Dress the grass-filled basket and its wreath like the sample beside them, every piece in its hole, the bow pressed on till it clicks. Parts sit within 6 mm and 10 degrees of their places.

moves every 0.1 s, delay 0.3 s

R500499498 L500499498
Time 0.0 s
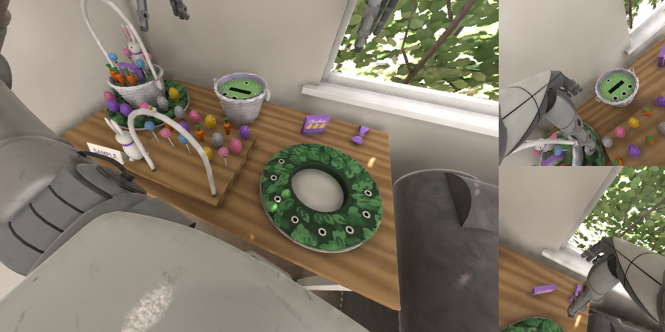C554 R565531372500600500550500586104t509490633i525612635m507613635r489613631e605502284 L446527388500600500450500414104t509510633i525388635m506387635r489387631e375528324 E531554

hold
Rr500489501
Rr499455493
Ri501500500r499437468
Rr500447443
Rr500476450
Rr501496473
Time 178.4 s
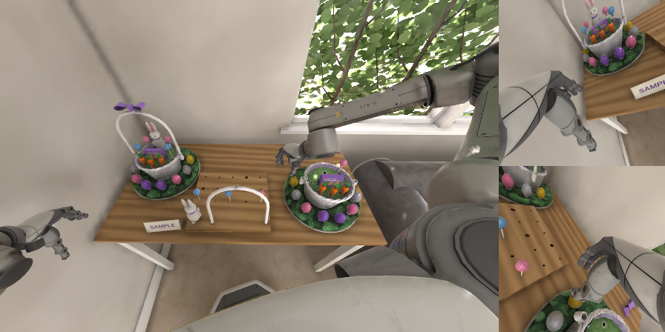C549 R534629363502600499447502585049t513518634i526583636m507584635r489544571e614523328 L363629297500600500530500405104t509510633i525388635m506387635r489387631e366598186 E483549

R471521474500484501500e475519519
R481520481500491501500
R491512490500496501500
R498504496
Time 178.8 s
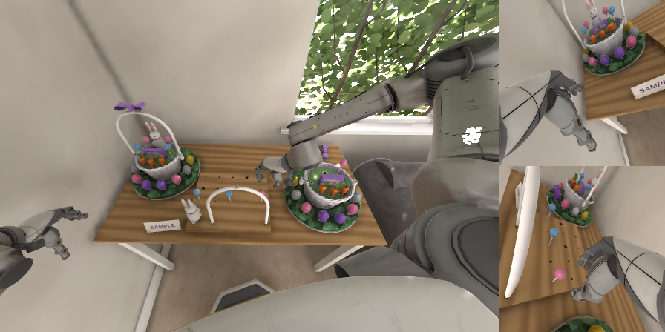C549 R516638351501600500419501558049t513518634i526583636m507584635r489544571e603528338 L363630297500600500530500405104t509510633i525388635m506387635r489387631e366598186 E483549

hold
hold
hold
hold
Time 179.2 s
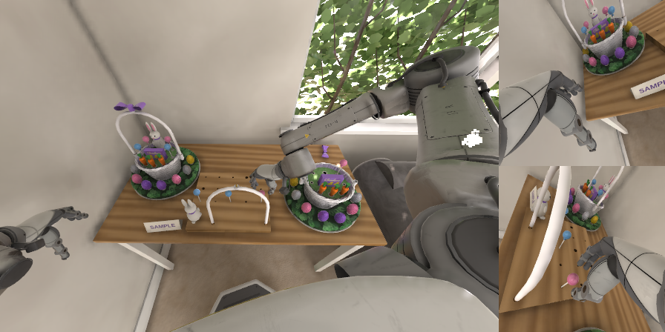C549 R512642347500600500416500554049t513518634i526583636m507584635r489544571e598533342 L363630297500600500530500405104t509510633i525388635m506387635r489387631e366598186 E483549

hold
R502500499
R502500500
hold
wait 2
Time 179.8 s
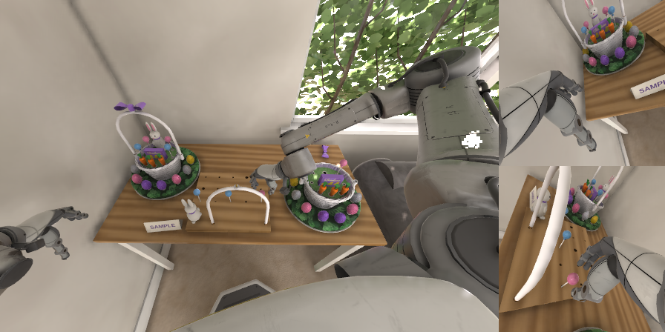C549 R513642348500600500416500554049t513518634i526583636m507584635r489544571e599534341 L363630297500600500530500405104t509510633i525388635m506387635r489387631e366598186 E483549

R499507499t501504500i500495500m500497500
R497515498t501507500i500492500m500493500
R498518498t502510500i500489500m500490500
R499515499t502511500i500489500m500489500
Rt502510500i500493500m500489500
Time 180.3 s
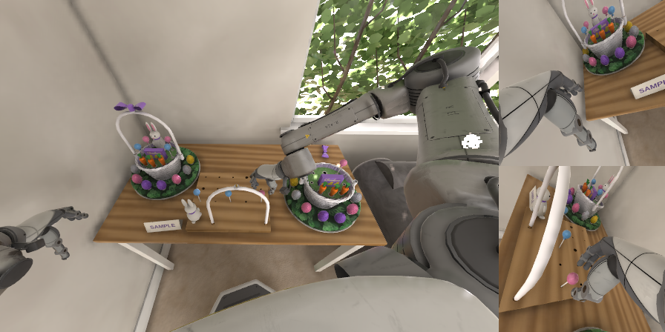C549 R512643348500600500416500554048t513519634i526582636m507583635r489544571e598534342 L363630297500600500530500405104t509510633i525388635m506387635r489387631e366598186 E483549

R501502499t501504500i500495500m500495500
Rt500500499i499497499m500500499
Rt500503499i499496499m500500499r500500499
Rr500500497
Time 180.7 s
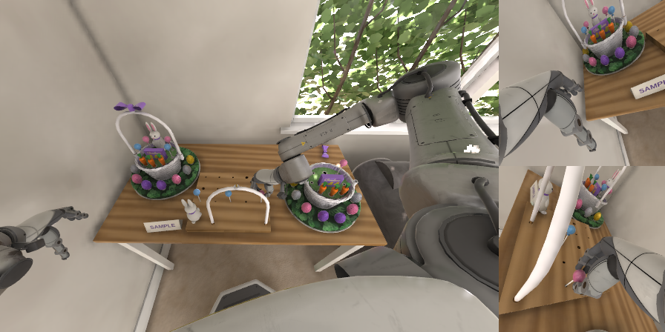C549 R511649348500600500416500554024t515531635i526570636m507570635r489544571e597540343 L363630297500600500530500405104t509510633i525388635m506387635r489387631e366598186 E483549

R500499499t500505499m500499500
Rt500504499r500500497
hold
R501498499
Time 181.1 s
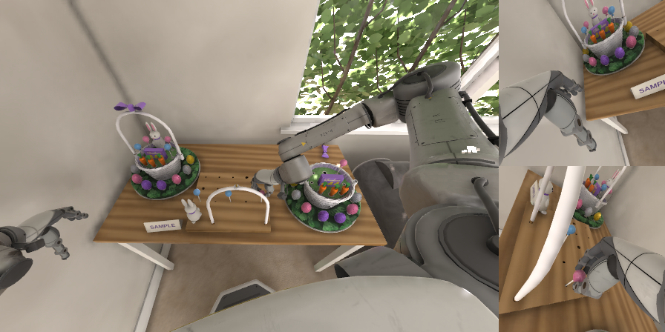C549 R512649348500600500416500554023t515530634i526569636m507569634r489544570e597540343 L363630297500600500530500405104t509510633i525388635m506387635r489387631e366598186 E483549

R501494499
R501488499
R501482500
R502476500
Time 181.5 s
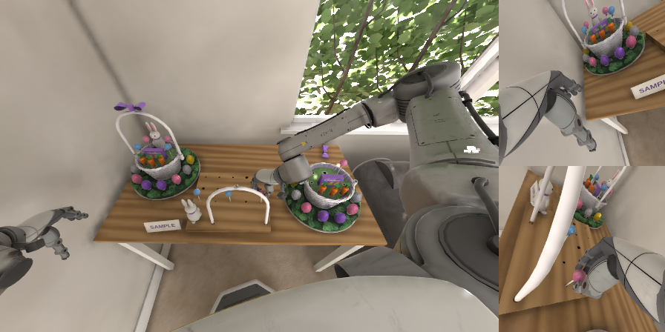C549 R512649347500600500416500554022t515531634i526569636m507569635r490544567e597540343 L363630297500600500530500405104t509510633i525388635m506387635r489387631e366598186 E483549

R511469504500503500500
R523462508500507500500
R537460513500512500500
R546460516500515500500e535463465
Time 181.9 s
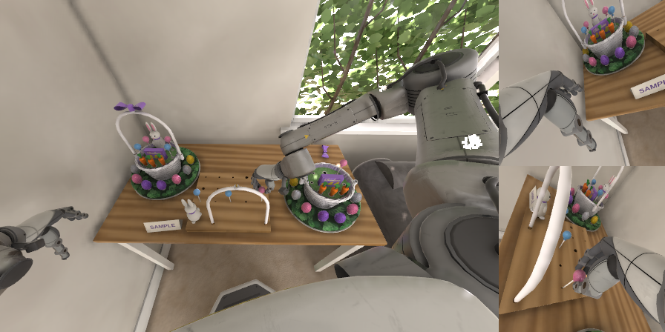C549 R512641348500600500416500554022t515531634i526569636m507569635r490544567e598535342 L363630297500600500530500405104t509510633i525388635m506387635r489387631e366598186 E483549

R552463519500518500500e536468460
R554466521499520500500e534475458
R556471521499522500500e534484456
R558474522500522499500
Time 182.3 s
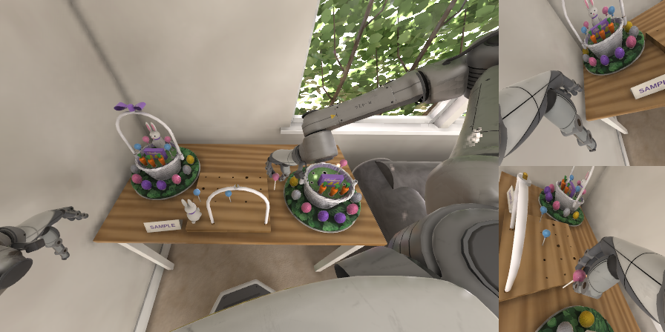C549 R527625354500600501427499568022t515531634i526569636m507569635r490544567e610520331 L363630297500600500530500405104t509510633i525388635m506387635r489387631e366598186 E483549

R558479522500520499500
R558484522500518499500
R553495520500515500500
R544506517500511500500
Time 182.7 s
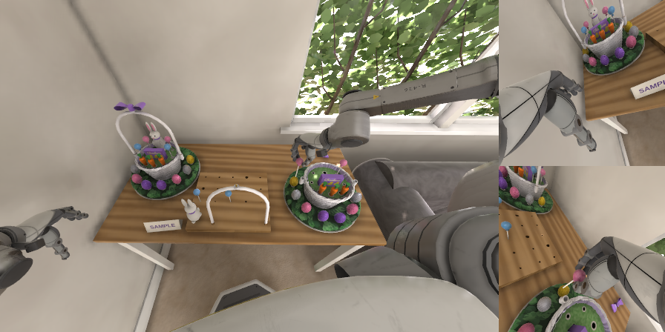C549 R550613363500600500451500587022t515531634i526569636m507569635r490544567e625513312 L363629297500600500530500405104t509510633i525388635m506387635r489387631e366598186 E483549

R529515511500507499500
R515517505
R505512501
hold
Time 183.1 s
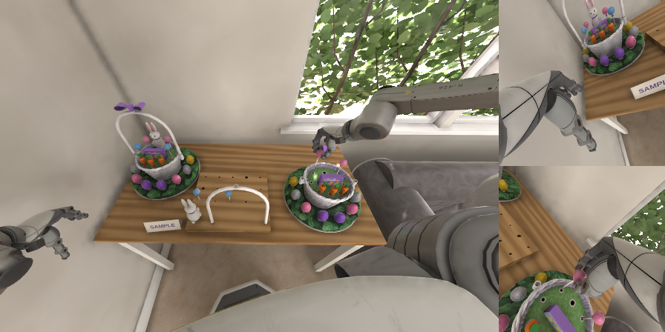C548 R570612371499600500468500595022t515531634i526569636m507569635r490544567e633515300 L363629297500600500530500405104t509510633i525388635m506387635r489387631e365598186 E483549

Rt499503499i500496499r500501499
Rt499503499
Rt499504499
Rt499504499
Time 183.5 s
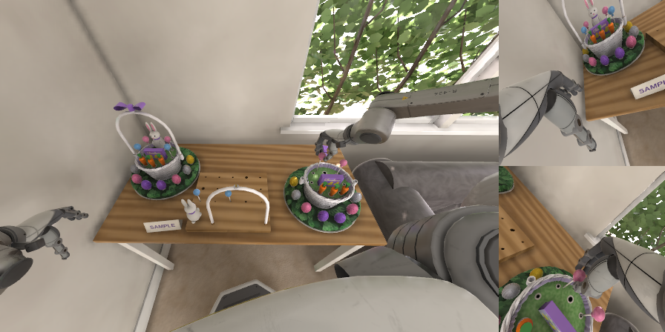C549 R573617372500600500470500595022t515531634i526569636m507569635r490544567e633516301 L363629297500600500530500405104t509510633i525388635m506387635r489387631e365598186 E483549

Rt499504499
Rt499504499
Rt499504499
Rt499504499
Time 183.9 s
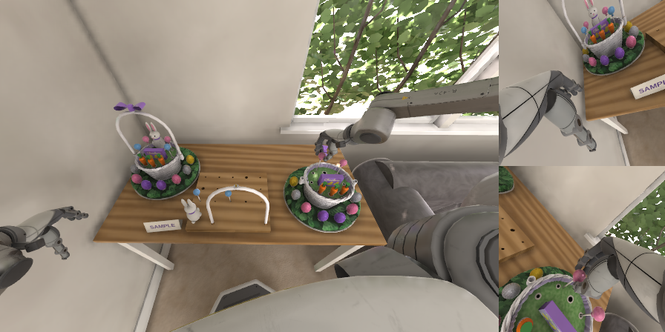C549 R572617372500600500470500595022t515530634i526569636m507569635r489545566e633516301 L363629297500600500530500405104t509510633i525388635m506387635r489387631e365598186 E483549

Rt499503499
Rt499503500
Rt499504500
R499499499500501500500
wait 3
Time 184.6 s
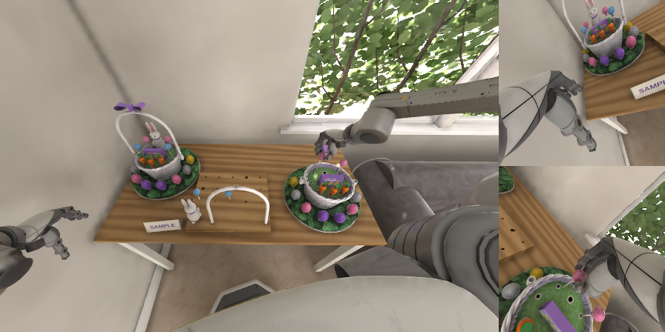C549 R572617372500600500470500595022t515530634i526568636m507569635r489545566e633516301 L363629297500600500530500405104t509510633i525388635m506387635r489387631e365598186 E483549

R496502495501500500500
R492504493502500501500
R493505494
R498505497
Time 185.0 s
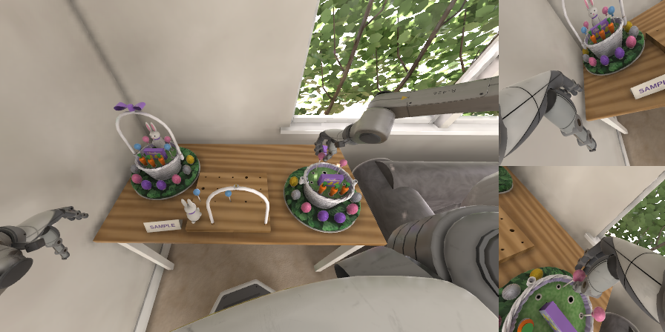C549 R572617372500600500471500596022t515530635i526568636m507569635r489545566e633516302 L363629297500600500530500405104t509510633i525388635m506387635r489387631e365598186 E483549

R500506499
R500506499
R500504499
hold
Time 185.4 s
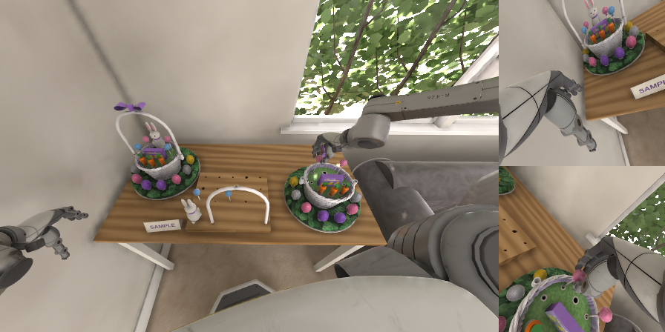C549 R570619370499600501471499596022t515530635i526568636m507569635r489545566e632516303 L363629297500600500530500405104t509510633i525388635m506387635r489387631e366598186 E483549

hold
hold
hold
hold
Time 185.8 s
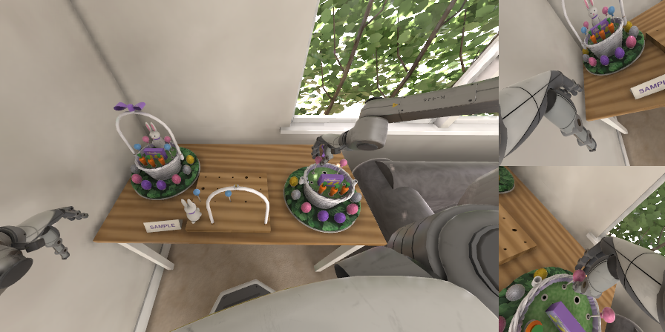C549 R570621370499600501471499596022t515530635i526568636m507569635r489545566e632516304 L363629297500600500530500405104t509510633i525388635m506387635r489387631e365598186 E483549

R500504499
R501508499
R503509499501500503500
R506508498501500506500
R506505497
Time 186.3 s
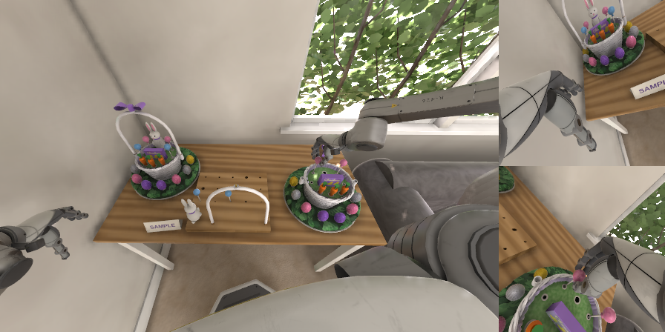C548 R570622370499600501471499596022t515530635i526568636m507569635r489545566e632517305 L363629297500600500530500405104t509510633i525388635m506387635r489387631e365598186 E483549

R503502498501500502500
hold
hold
hold
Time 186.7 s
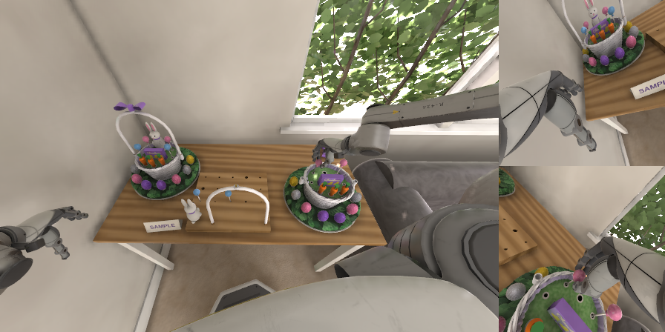C548 R571625370494600502471496595022t515530635i526568636m507569635r489545566e632518304 L363629297500600500530500405104t509510633i525388635m506387635r489387631e365598186 E483549

hold
Rt500503499i499498499
R500500499t500501500i500499500
R500500499t500499500i500501500
R500499499m500501500
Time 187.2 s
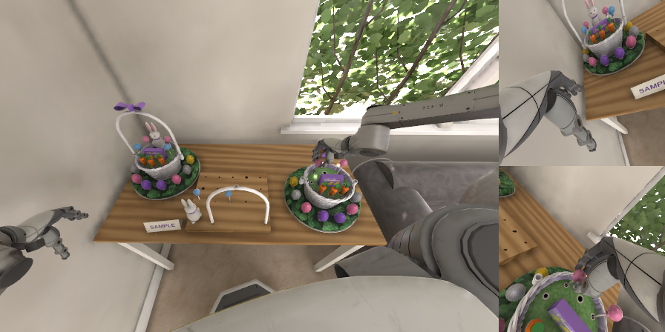C549 R571625370494600503471496595022t515530635i526568636m507569635r489545566e632518304 L363629297500600500530500405104t509510633i525388635m506387635r489387631e365598186 E483549

R500495499t500499500i500501500m500502500
R500490499t500499500i500501500
R500485499t500497500i500503500m500504500
R497483499t499494500i500508500m500507501r500500502
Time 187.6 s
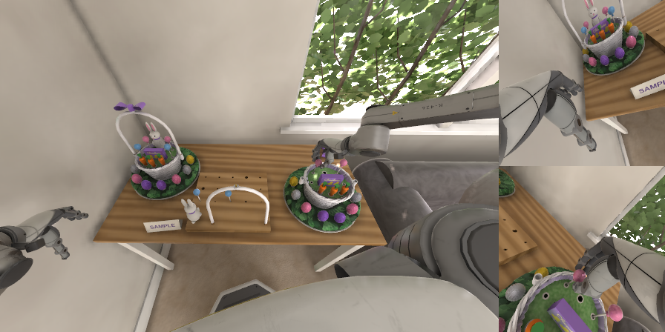C549 R571625370494600503471496595024t515529635i526570636m507569635r489545566e632518304 L363629297500600500530500405104t509510633i525388635m506387635r489387631e365598186 E483549

R480486502t499492500i500510500m500510501r500499503
R460491506t499491499i499511499m500511500r500499504
R443497507499500499500m500507500
R435501506t500497500i499503500m500503500r500500502e463501552
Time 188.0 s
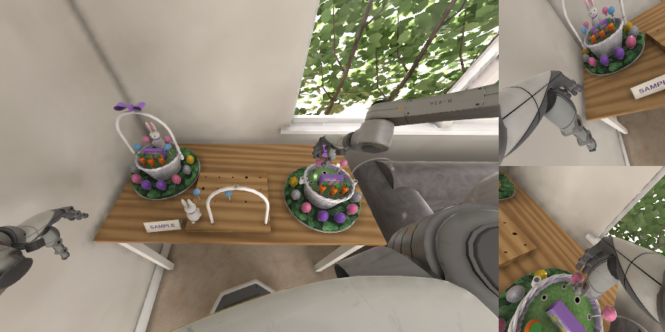C548 R571620370494600503471495595031t514526635i526573636m507574635r489545566e633517301 L363629297500600500530500405104t509510633i525388635m506387635r489387631e365598186 E483549

R432503504500500499500e456503554
R433503501e451505551
R433504498500500499500
R433505496
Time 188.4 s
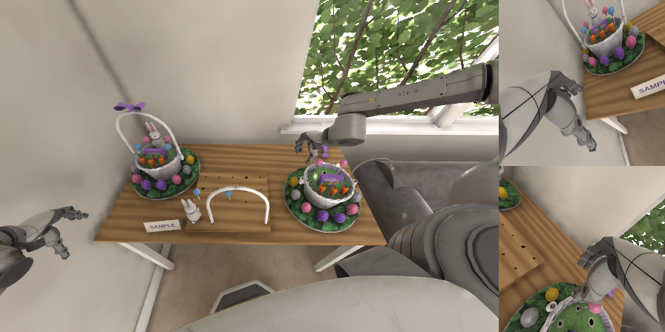C549 R547619373495600502471497596050t513518634i525584635m507584635r490544571e619517322 L363630297500600500530500405104t509510633i525388635m506387635r489387631e366598186 E483549

R434507494500500499500
R435508492
R435509490500500499500e435513531
R435509488
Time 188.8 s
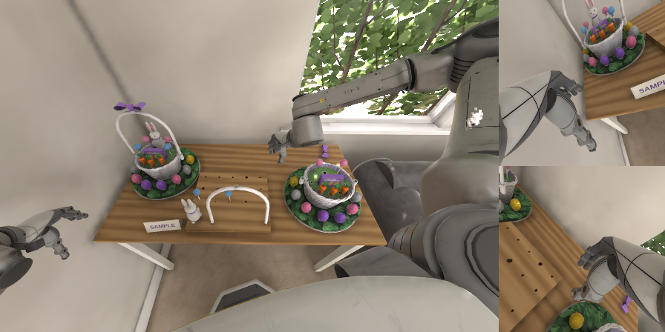C549 R519621373496600501471498596050t513518634i525584636m507584635r490544571e597521340 L363629297500600500530500405104t509510633i525388635m506387635r489387631e366598186 E483549

R435509486500499499500
R437511484
R438512481500500500500
R439513479500500500500
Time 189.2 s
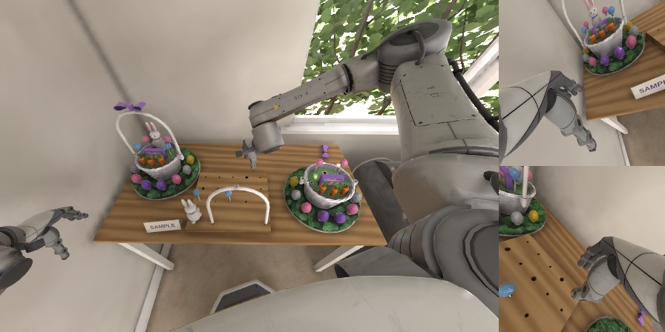C549 R495625369498600501471499596050t513518634i525584636m507584635r490544571e577525349 L363629297500600500530500405104t509510633i525388635m506387635r489387631e366598186 E483549

R440513476
R442515475500500500500e437519495
R448516474500500500500
R456518475
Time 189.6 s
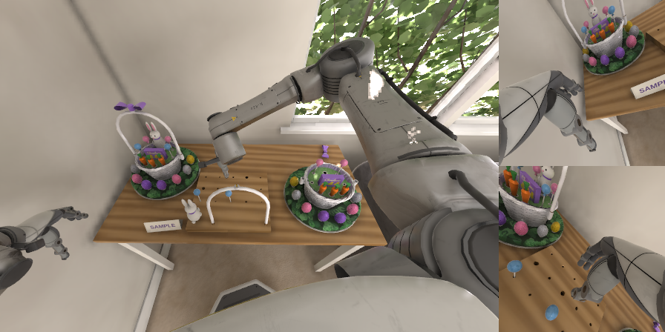C549 R466631361499600500470500596050t513518634i525584636m507584635r490544571e544536353 L363630297500600500530500405104t509510633i525388635m506387635r489387631e366598186 E483549

R469519480
R481518486
R492511492
hold
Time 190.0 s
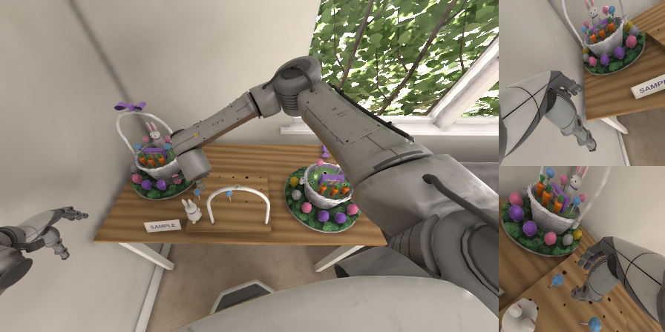C549 R445638350500600499470500596050t513518634i525584636m507584635r490544571e524544349 L364630297500600500530500405104t509510633i525388635m506387635r489387631e367598186 E483549

hold
hold
hold
hold
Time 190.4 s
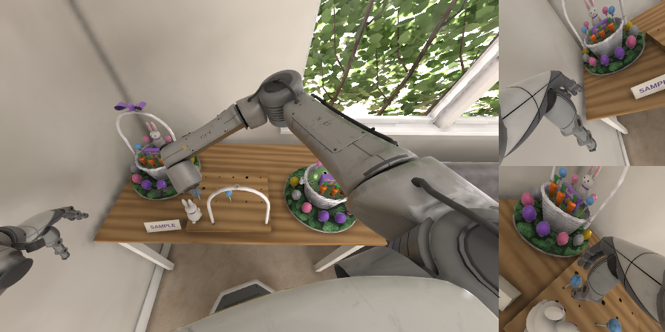C549 R442642348500600500471500596050t513518634i525584636m507584635r490544571e520546348 L364630297500600500530500405104t509510633i525388635m506387635r489387631e366598186 E483549

hold
R502499500
hold
R502499500
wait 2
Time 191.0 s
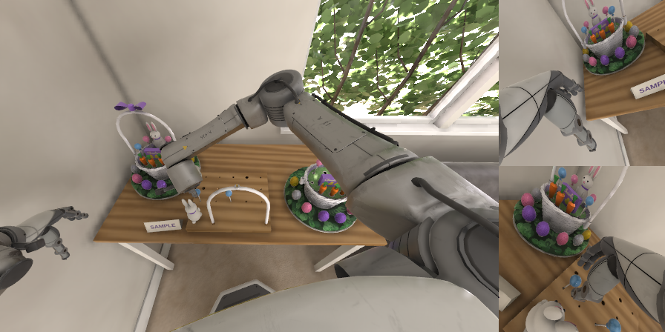C549 R442642348499600500470500596050t513518634i525584636m507584635r490544571e521546348 L364630297500600500530500405104t509510633i525388635m506387635r489387631e366598186 E483549

R502507499500500499500t501503500i500498500m500498500
R503515499t501507500i500494500m500495500
R502517499t502510500i500491500m500492500
R502513499t502511500i500490500m500490500
R501507499t502511500i500489500m500489500
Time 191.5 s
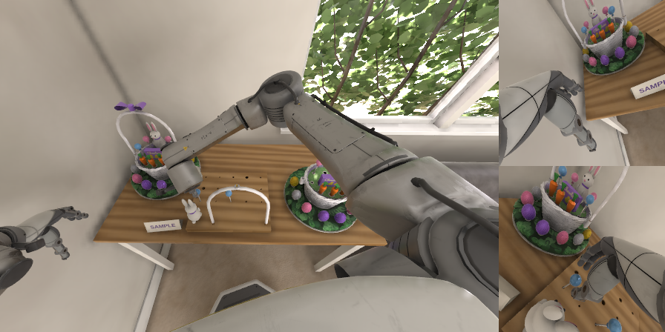C549 R442645348501600500470500595045t514521634i525581636m507582635r490544571e520548348 L364630297500600500530500405104t509510633i525388635m506387635r489387631e366598186 E483549

Rt501504500i500494500m500495500
Ri500495500m500498500
Rt500503499i500499499m500499499r500500499
Rr500500498
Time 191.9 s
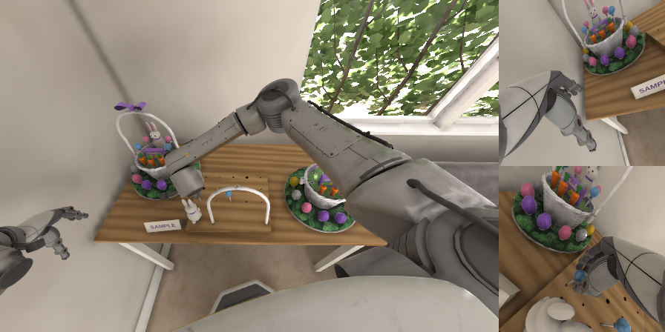C549 R442649348500600500470500596024t515531635i525570636m507571636r490544571e520551348 L364630297500600500530500405104t509510633i525388635m506387635r489387631e366598186 E483549

Rt501506498i500498499m500497499r500500497
Rr500500497
hold
R502498499
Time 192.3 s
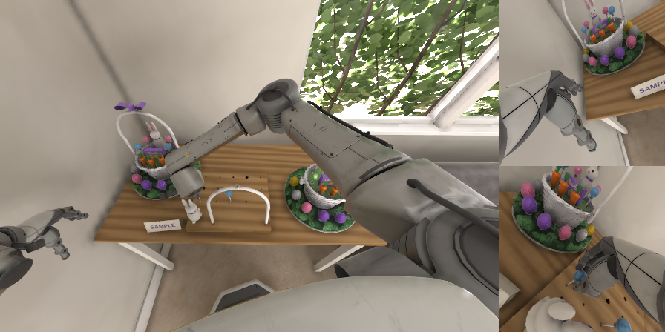C549 R442649348500600500470500596023t515531634i526570635m507571635r490544570e519551348 L364630297500600500530500405104t509510633i525388635m506387635r489387631e366598186 E483549

R501494499
R501488499
R501481499
R504476500
R516469501
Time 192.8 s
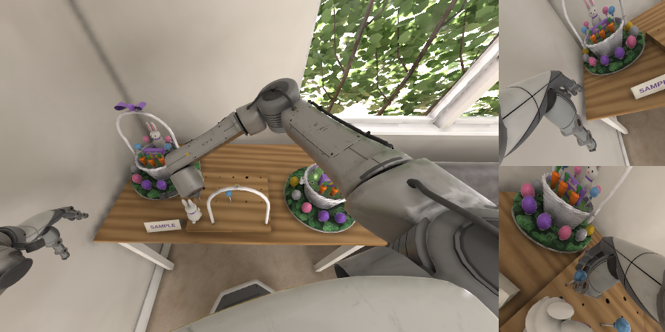C549 R442648348500600500470500596023t515531634i526569635m507571635r490544567e520550348 L364630297500600500530500405104t509510633i525388635m506387635r489387631e366598186 E483549

R530462501
R543457502500501500500
R550455502
R554455503500502500500
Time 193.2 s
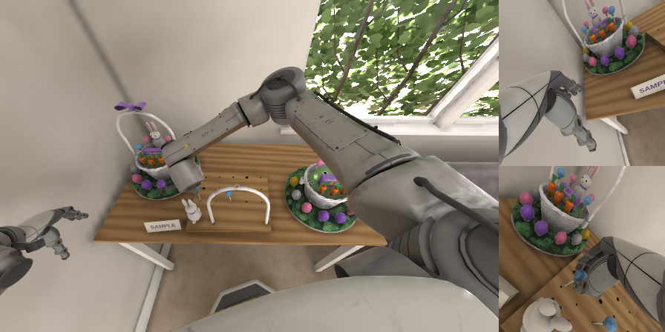C549 R445639348500600500470500596022t515531634i526569635m507571635r490544567e523543349 L364630297500600500530500405104t509510633i525388635m506387635r489387631e367598186 E483549

R555456502
R555457503499502499500
R556458503499502499500
R557459503
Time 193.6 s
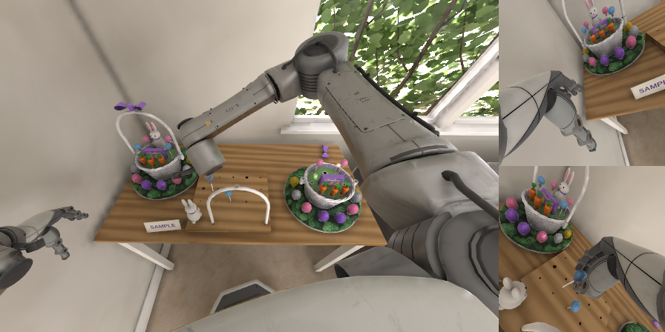C549 R463621349499600500472499596022t515531634i526569635m507571635r490544567e541528352 L364629297500600500530500405104t509510633i525388635m506387635r489387631e366598186 E483549

R559460502500502499500
R559462502
R560463503499502499500
R561464503499503500500
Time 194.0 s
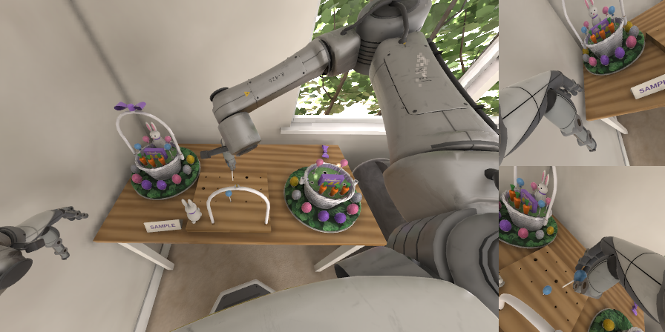C549 R485604351499600500474500596022t515531634i526569635m507571635r490544567e567514348 L364630297500600500530500405104t509510633i525388635m506387635r489387631e366598186 E483549

R561466503e570488452
R563468503500502499500e568493446
R563470503500502499500e564502442
R564472503500503500500e560509437
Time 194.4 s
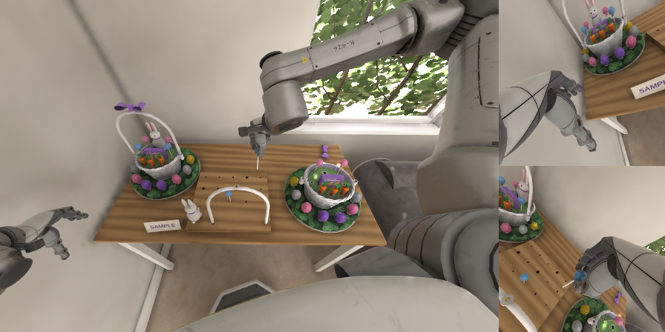C549 R509589352500600500477500597022t515531634i526569635m507571635r490544567e596505335 L363630297500600500530500405104t509510633i525388635m506387635r489387631e366598186 E483549

R565475503
R566480503499502499500t501504500i499497500m500497499r500501499
R567484504499502499500
R568492504500502499500
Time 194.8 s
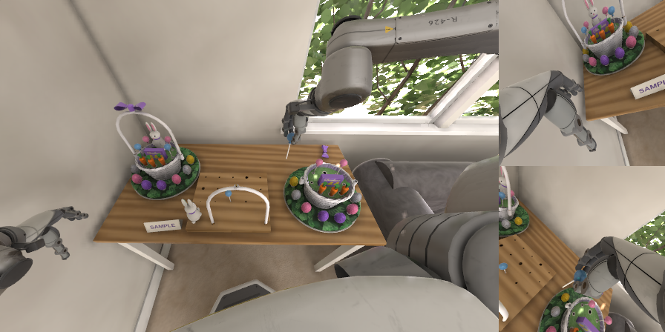C549 R534577354500600501480499598022t515531634i526569635m507571635r490544567e623505311 L363630297500600500530500405104t509510633i525388635m506387635r489387631e366598186 E483549

R568500503500502500500
R566512502500502500500e516520448
R561524503500502499500e511517458
R552538503500502499500e506512471
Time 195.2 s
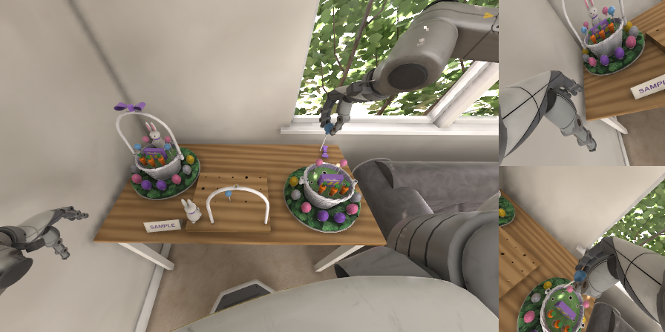C548 R561570356500600500482500598023t515531635i525569636m507570635r490545566e640514284 L363630297500600500530500405104t509510633i525388635m506387635r489387631e365598186 E483549

R543549502500502499500e503506481
R531557501e501501494
R522561500501501500500e499498506
R512557499501501500500e498496516
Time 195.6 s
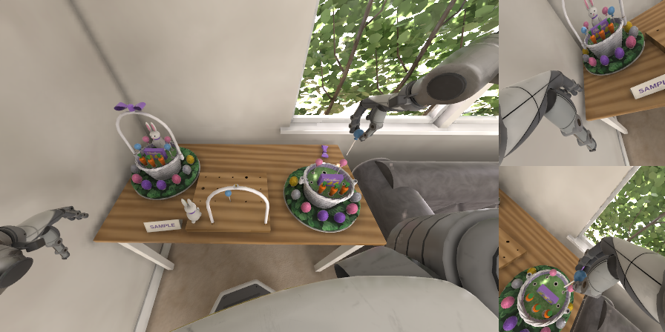C548 R586580358500600500485500599023t515531635i525569636m507570635r490545566e645521266 L363629297500600500530500405104t509510633i525388635m506387635r489387631e365598187 E483549

R506550498
R502538499500501500500
R501527499
R499514498
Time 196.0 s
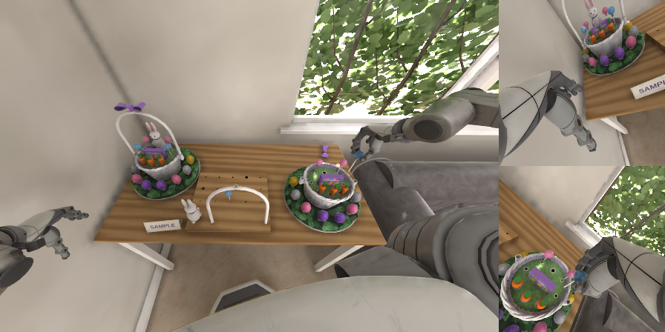C548 R597604358500600500487500599023t515531635i525569636m507570635r490545566e645521266 L363629297500600500530500405104t509510633i525388635m506387635r489387631e365598187 E483549

hold
hold
R500498499
hold
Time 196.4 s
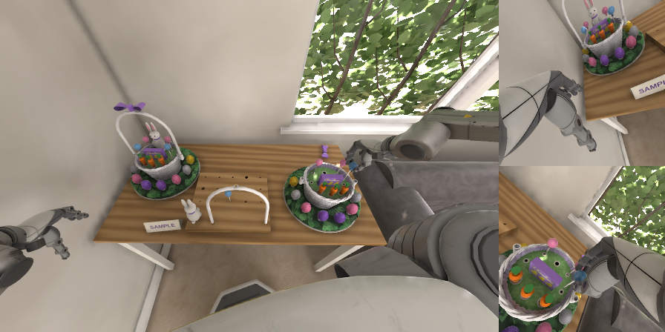C549 R597617358499600500487500599023t515531635i525569636m507570635r490545566e643519273 L363630297500600500530500405104t509510633i525388635m506387635r489387631e365598186 E483549

hold
hold
hold
hold
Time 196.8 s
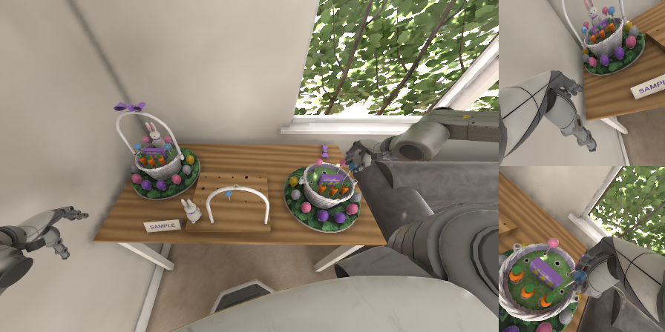C548 R597617358500600500487500599023t515531635i525569636m507570635r490545566e643519274 L363630297500600500530500405104t509510633i525388635m506387635r489387631e365598186 E483549

hold
R499499499
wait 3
R502502494
R504504489501500501500
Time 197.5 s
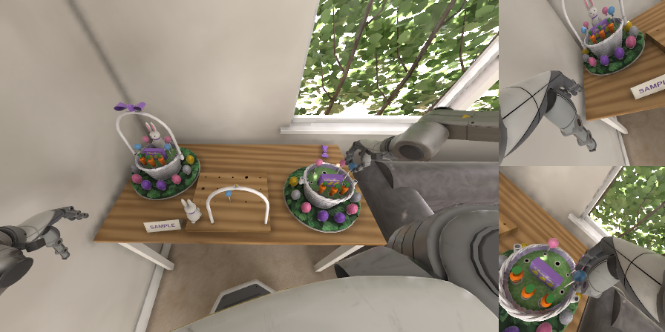C548 R597617358500600500487500599023t515531635i525569636m507570635r490545566e643519274 L363630297500600500530500405104t509510633i525388635m506387635r489387631e365598186 E483549

R504505491
R502505496500500501500
R500506499
R500507500
hold
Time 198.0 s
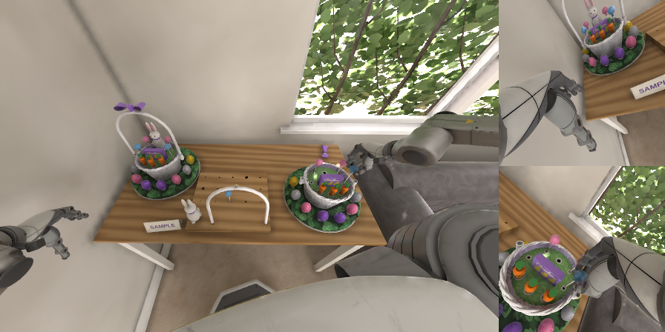C548 R598618355499600501487499599023t515531635i525569636m507570635r490545566e644520271 L363629297500600500530500405104t509510633i525388635m506387635r489387631e365598186 E483549

hold
R500499498
hold
hold
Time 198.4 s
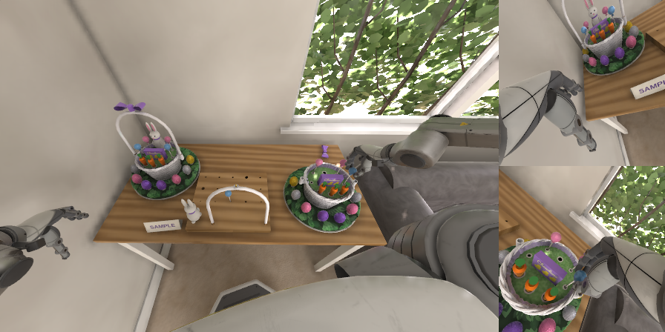C549 R598621356498600500487500599023t515531635i525569636m507570635r490545566e643519274 L363630297500600500530500405104t509510633i525388635m506387635r489387631e365598186 E483549

hold
R500503499
R500507499
R502510499499500503500e497496511
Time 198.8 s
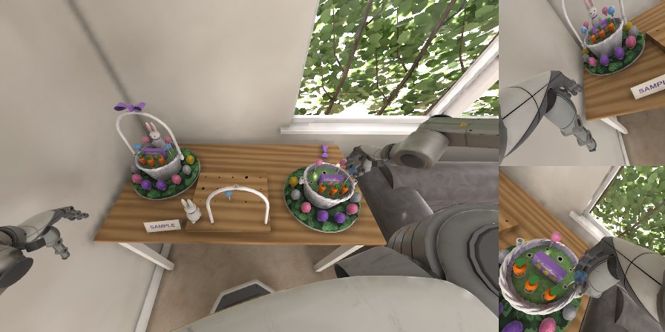C548 R598621356498600500487500599023t515531635i525569636m507570635r490545566e643519274 L363630297500600500530500405104t509510633i525388635m506387635r489387631e365598187 E483549

R506509501499500506500e497495509
hold
hold
hold
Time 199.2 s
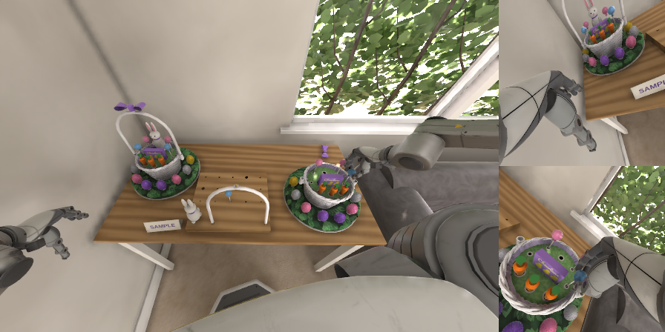C548 R598623356497600499487500599023t515531635i525569636m507570635r490545566e643519276 L363630297500600500530500405104t509510633i525388635m506387635r489387631e365598187 E483549

R500499499
hold
hold
hold
